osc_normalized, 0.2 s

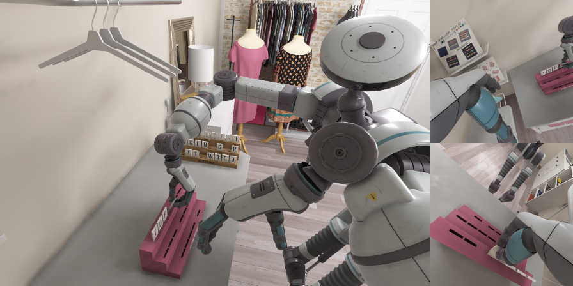R 673 -56 178, 41 9 -91, -89 24 -38, 1, tips 21 48 153, 30 69 154, 6 70 154. L 459 380 495, -1 -1 -100, -100 1 1, 119, tips 21 14 152, 30 -130 154, 6 -130 154. Base. Camera 529 699 894, -1 -87 -50, -100 -2 5

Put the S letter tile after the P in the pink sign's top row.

[0.000, 0.001, -0.022, 0.000, 0.000, 0.000, 1.00, 0.000, 0.000, 0.000, 0.000, 0.000, 0.000, 0.000, 0.000, 0.000, 0.000, 0.000, 0.000, 0.000, 0.000, 0.000, -1.00, 0.000, 0.000, 0.000, 0.000, 0.000, 0.000, 0.000, 0.000, 0.000, 0.000, 0.000, 0.000]
